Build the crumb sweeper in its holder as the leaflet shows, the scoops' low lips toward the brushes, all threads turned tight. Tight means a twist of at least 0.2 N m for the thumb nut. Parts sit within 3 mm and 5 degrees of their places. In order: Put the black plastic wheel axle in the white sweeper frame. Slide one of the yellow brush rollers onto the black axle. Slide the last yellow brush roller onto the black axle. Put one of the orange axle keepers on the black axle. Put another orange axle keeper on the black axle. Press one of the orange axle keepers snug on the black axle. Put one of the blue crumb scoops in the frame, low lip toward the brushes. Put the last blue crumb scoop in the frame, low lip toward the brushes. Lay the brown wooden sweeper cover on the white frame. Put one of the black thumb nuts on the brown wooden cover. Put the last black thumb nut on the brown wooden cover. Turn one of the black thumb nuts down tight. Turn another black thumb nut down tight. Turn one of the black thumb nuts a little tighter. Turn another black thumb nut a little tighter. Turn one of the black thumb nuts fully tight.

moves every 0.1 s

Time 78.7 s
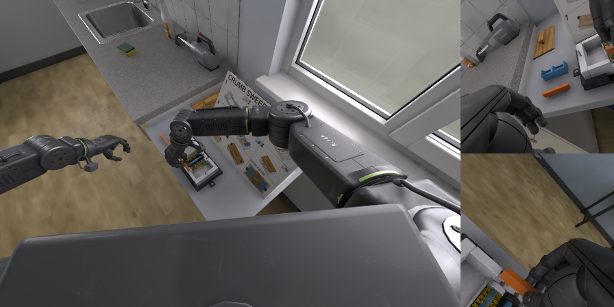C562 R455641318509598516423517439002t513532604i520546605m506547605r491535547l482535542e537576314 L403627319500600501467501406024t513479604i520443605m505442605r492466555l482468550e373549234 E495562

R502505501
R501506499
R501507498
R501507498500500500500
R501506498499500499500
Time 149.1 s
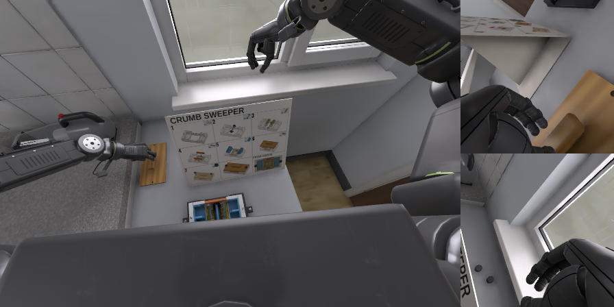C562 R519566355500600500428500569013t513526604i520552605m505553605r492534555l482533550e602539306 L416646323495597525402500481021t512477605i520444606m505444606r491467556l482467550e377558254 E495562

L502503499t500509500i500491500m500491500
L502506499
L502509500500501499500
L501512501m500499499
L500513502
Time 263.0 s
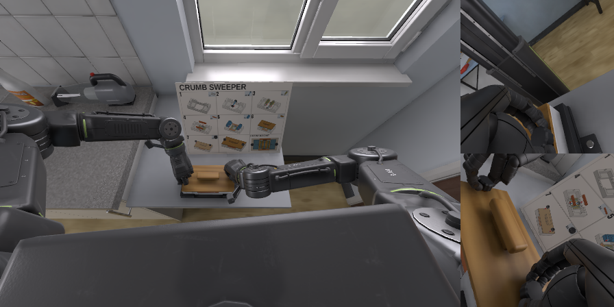C562 R503642304500600500445500584019t514523605i520554606m506555606r492536547l481535542e592593294 L458642304501600500466500594019t514477604i520446605m506445605r491464547l482465543e401559292 E495562

R501498499500482500500t500499500i500501500m500501500 L503497498500481500500t500502500i500499500m500499500
R501499499500468500500t500498500i500502500m500502500 L502498498500464500500t500502500i500498500m500498500e479499481
R501499499500455500500t500497500i500502500m500503500 L501499499500448500500t500502500i500497500m500497500
R501499499500447500500t500496500i500504500m500504500e513454523 L500499499500436500500i500497500
R500499499499444500500i500503499 L500499498500431500500i500498500
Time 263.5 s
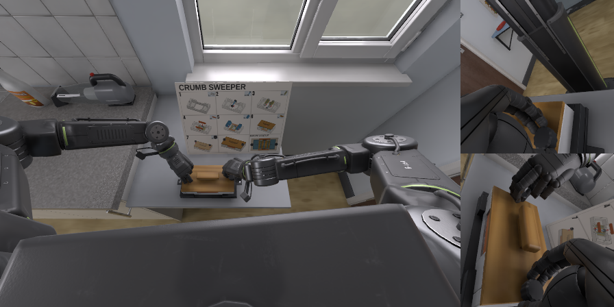C562 R503642304501600500413501550026t514520605i521558606m505560606r492536547l481535542e597582298 L458642304500600501424499565026t514481605i521443605m506442605r491464547l482465543e392559284 E495562

R500498499499445501500m500502499 L499499498500431499500e470491462
R500498500499446501500t499500500m500500499r500499503l500499503 L500499498500435499500m500499500e475495464
R501497501499449501500i499500500 L501499498500445498500t499500500i500499500r500500503l500502502
R502498504500452500500m500499500r500498506l501498505e461445536 L502498498501456498500r500502505l500502505
R502499506501452500500r500500504l501499502e472480519 L502498498501464498500r500501503l500501503
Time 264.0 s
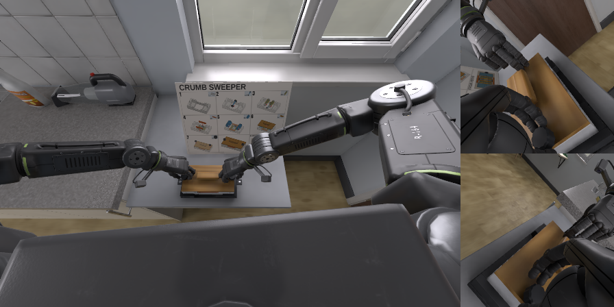C562 R503642303501600500403501476029t513518605i520560605m505561605r492535550l481534546e588559314 L457642304499600500401499484028t514481605i521442605m506441605r491464550l482467545e382557270 E495562

R500499503500448500500r500500502 L502498498501467499500t499500500i499499500r500502505l500500502
R499497499499444501500r500500502l500500501 L502499497500466499500r500501504l501500501
R499497497498441501500 L502499498500462500500
R499498497498441501500e461511511 L501500499500454500500l500500501
R500499498498441500500r500500502l500500501 L500500500501444501500r500500501l500500501
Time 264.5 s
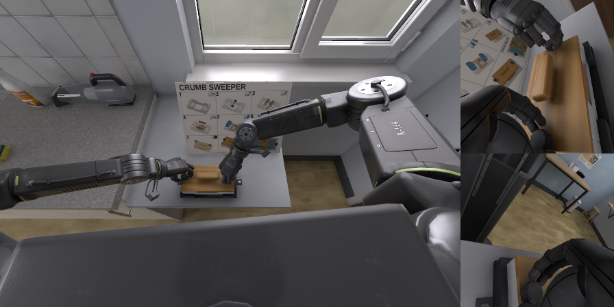C562 R503642304501600501447501415029t513519605i520560605m505560605r492534554l482533548e577562317 L458642303499600499421499438028t513481605i520441605m506440605r492466555l482467547e380565260 E495562

R500499499499441500500l500500501e449498513 L499499501502435500500l500500501
R500499499500441500500l500500501e446491512 L500498502503430500500l500500501
R500499499500450500500l501500502e450485510 L501497501503440500500l500500501
R501499500500468499500 L501497500502461500500l500500502
hold
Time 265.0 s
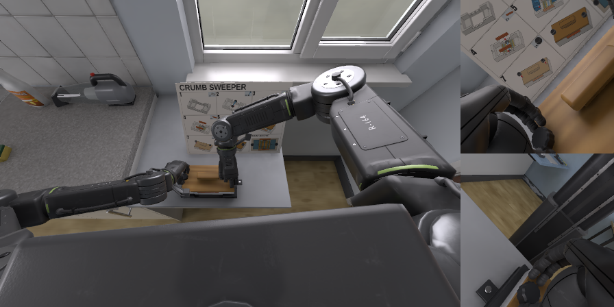C562 R503642304500600499518500402029t513518605i520560605m505560605r492534555l482533550e559560321 L458642304500600500493500400028t513481605i520441605m506440605r492466555l482467549e386581258 E495562

hold
hold
hold
R501500499501501500500t500504499i500498500m500497500 L501500499500501500500t500497500i500502500m499503500
R501500499501502500500t500507499i500496500m500495500 L501500499500503500500t500495500i500505500m499505500
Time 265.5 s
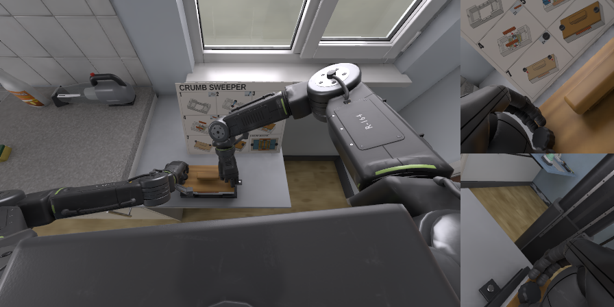C562 R503642304501600500522500402028t513519605i520560605m505560605r492534555l483533550e557559322 L458642304500600500498500400027t513481605i520441605m506441605r492466555l482467550e386582258 E495562

R501500499501506500500t500506500i500496500 L501500499500506500500t500495500m500505500
R501500499501512500500t499500500i500496500m500495500 L501500499500511500500t500495500i500505500m500505500
R501501498501528500500t500499500i500496500m500495500e522500498 L501501499500524500500t500499500i500501500m500501500
R502501498500545501500i500495500m500499500 L501501498500537500500t500494498i500502499m500503498r500500499l501500499
R502501499500558501500i500495500m500501500e546498493 L501501498500545500500t501489497i499504499m500504498r500500497l501500498e485469497
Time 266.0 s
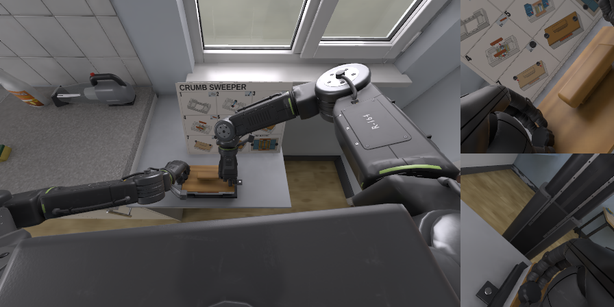C562 R503642304501600501495501400021t512520605i520554605m505554606r492534555l483533550e563559321 L458642304499600500475500403021t513478605i520444605m505444606r492466555l482467550e384577257 E495562

R502500500500563501500t501503500i500500499m500499500 L501500499500546500500t501488496i499506498m500506497
R502500500500564501500t501509498i500499499m500496499r500500499l500500499 L501499499500543499500m500506498l501500498
R501499500500562501500t501512497i499497498m500493497r500500497l500500498 L501499499500539499500r500500498l501500498
R501499500500555501500t501513497i499495499m499491497e532492490 L501499499500536499500i500504499r500500498
R501499499500547501500t501511498i499494499l500500498e526498490 L501499499500535499500r500500498l500500498
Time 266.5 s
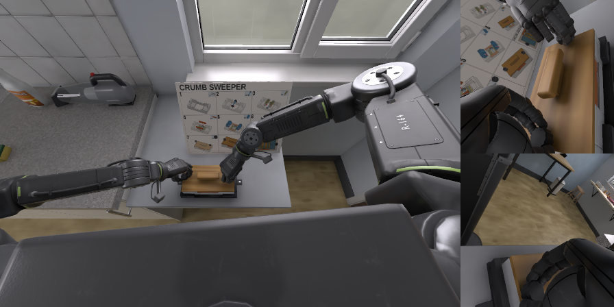C562 R503642304502600501421502439018t513524604i520553605m506555606r492534553l482533549e580556318 L458642303500600500424500435019t513476604i520446605m505444605r492466552l483467547e380566258 E495562

R501498499499538502500t500510498r500500498l501500498e523506489 L502499499500535500500
R501499499499532502500i499494498r500500498 L501499500500536500500t500493499i499502500m500505499r500500498l500500498
R501499499500527501500t500510497r500500498l501500498 L501499500500538501500r500500498e511477533
R501499499500525501500 L500499501500542500500t499492498l500499498
R501499499501525500500r500500498l500500498 L501499501500547500500t499491497i500502499m500505498r500499498
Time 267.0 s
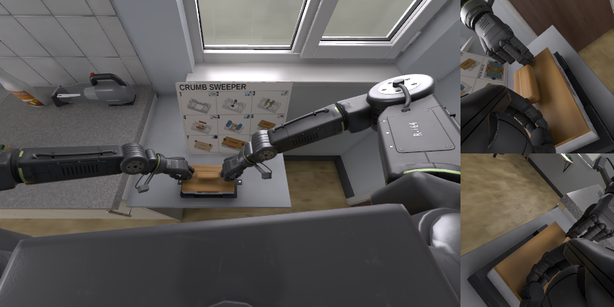C562 R503642304501600499402501481018t512523604i520552605m505555606r492534551l483533546e589560313 L458642303499600500402499482018t514476604i519446605m505444605r492467549l482467544e382557270 E495562

R501499499501527500500 L502499500500552499500t498490497i500503499m500506498
R501499499501532500500 L503499499500555499500i500504499l500499499
R502499500501537500500m500491496r499501498l500501499 L503499499499556499500t497491498r500499499
R502499500501546500500 L503499499499557500500e529508535
R502499500501554500500 L503499499499557500500
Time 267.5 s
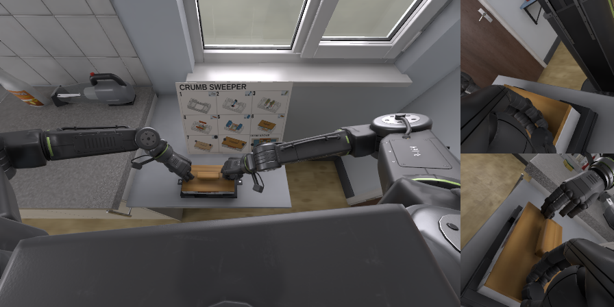C562 R503642304502600499404502526018t512523604i520552605m505555606r492535548l482534544e597576303 L458642304500600501416500554018t515476604i520447605m505445605r492465547l482465543e390560280 E495562

R503499500501561501500e491548474 L503499499500557500500t496489497i499502499r499499499e536500538
R503499500501562501500r500501499l500501499 L503499499500554500500
R503499499502546501500 L503499499500539501500e529497527
R503499499501527501500 L503499499499522501500
R503499499501511500500
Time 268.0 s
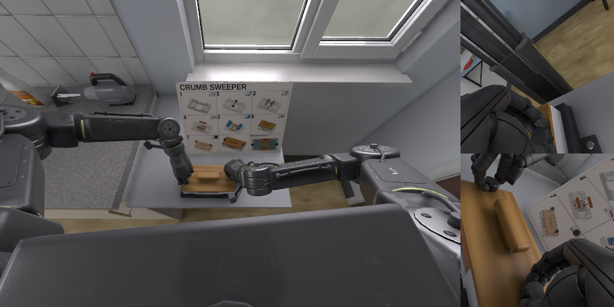C562 R503642304500600499444501583018t513524604i520553605m505555606r492535547l482535543e593592294 L458642304501600500465500594018t515476604i519446605m505445605r491464547l482465543e401559292 E495562

Lt495490497i500503499
hold
hold
R502499499500500500500 L502499499500500500500t494490497
hold
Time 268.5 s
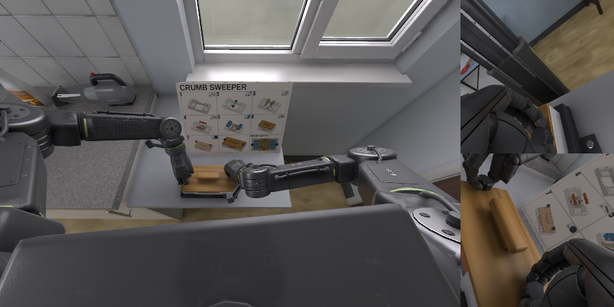C562 R503642304500600499447501585018t513524604i520553605m505555606r492536547l482535543e592593294 L458642304501600499467501594018t515476604i520446605m505445605r491464547l482465543e402559293 E495562

hold
hold
R502499499500499500500t500506499i499497499m500494498 L503499498500499501500t497494499i500501500m500503499
R503498498500497500500t500501500i500499500m500499500 L504499498501498501500t500499500i500501500m500501500
R503498498501490499500t500499500i500501500m500501500 L504498498501491501500t500501500i500499500m500499500
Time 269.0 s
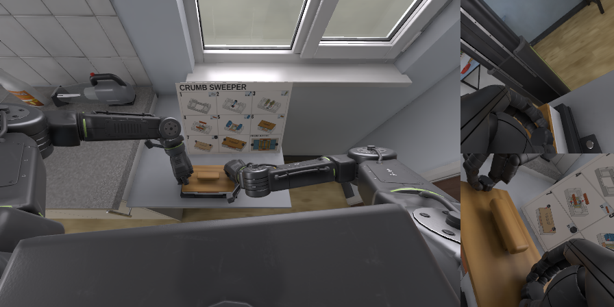C562 R503642304500600499446501584019t513523605i520553605m505556606r492536547l482535543e592592294 L458642304501600500466501594019t514477605i520446605m505444605r491464547l482465543e401559292 E495562

R503498498501482499500t500499500i500502500m500502500 L504498498500482501500t500501500i500498500m500498500
R502498499500467500500t500498500i500502500 L503498498500464501500t499501500i500498500m500498500e479500481
R501499499500455500500t500497500i500502500m500502500 L501499498500448500500t499501500i500497500m500497500
R501499499500447500500m500503500e513453523 L500499498500436500500t499501499e464496463
R501499498500444500500m500502500 L499499498500431500500i500499500
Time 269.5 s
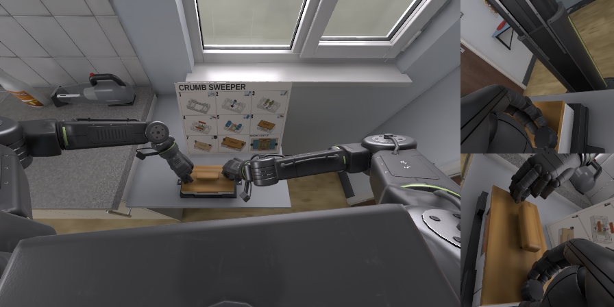C562 R503642304501600500414501551025t513520604i521557605m505559606r492536547l482535543e596582298 L458642304500600501424499565026t513480605i520443605m505441605r491464547l482465543e392559284 E495562

R501498499499444501500i500500499 L499499498500431500500
R501498500499445501500i500501500r500500501l500500501 L500499498500435499500
R501498501499448501500m500500499r500500503 L501498498501445498500r500501502l500501502e481496471
R502498504500452500500i499502500r500499503l500498504e460446536 L502498498501456498500i500499500r500501505l500501504
R502499506501452500500r500499506l500499503e472477520 L502498498500464498500r500501504
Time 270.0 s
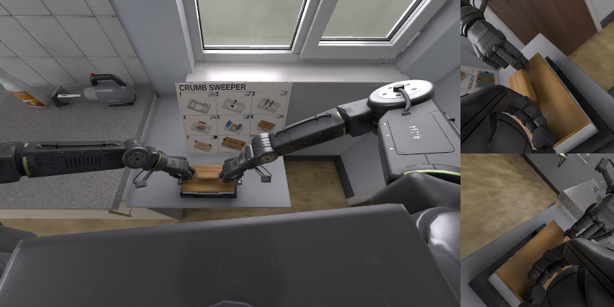C562 R503642303501600500403501477027t513520604i520558605m505560605r492535549l482535544e588559314 L457642304499600500401499484026t513480604i520443605m505441605r491465549l482466545e383556270 E495562

R500498503500449500500r500499504l501498503e480507508 L502498498500468498500t499501501i500498501
R499498499499444501500r500499504l501499503 L502499498500466499500r501502503l501501503
R499497497498441501500r500500502e470517508 L502499498501462500500i500499500
R500498498498440501500 L501500499501453501500r500501503
R499498499499440501500r500500501l500500501 L500499500501443501500l500500501
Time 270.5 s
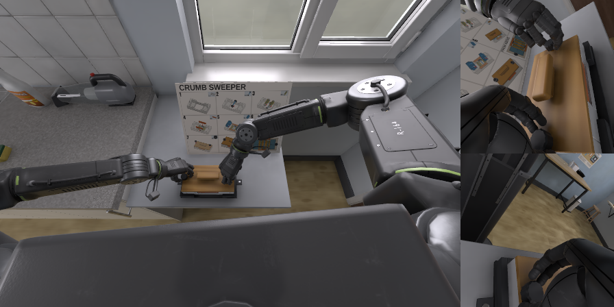C562 R503642304501600501447501415027t513520604i520559605m505560605r492534555l482532549e577562318 L458642303499600499422499438028t513481605i520441605m505441605r492467554l482467549e380565260 E495562

R499499499499441500500l500500501e451499512 L499499501502435500500l500500501
R500499499500441500500e446493512 L500498502503430500500r500499501
R501499499500451499500t499500500e452488510 L501497501503441499500
R501500500500469499500t499500500 L501498500502461500500
R501500500501485499500
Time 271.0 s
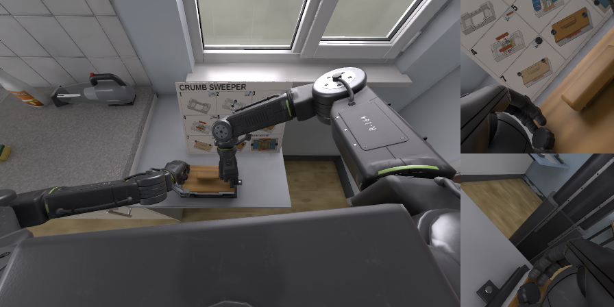C562 R503641304500600500517500401029t513519605i520559605m505560605r492534555l482532550e560560321 L458642304500600500493500400028t512481605i520441605m505441605r492466555l482467550e385580258 E495562

hold
hold
hold
R502500500500501500500t500503500i500499501m500497500 L501499499500501500500t500495500i500502501m500503500
R501500500500503500500t500505500i500497501m500495500 L501499499500503500500t500493500i500504501m500505500
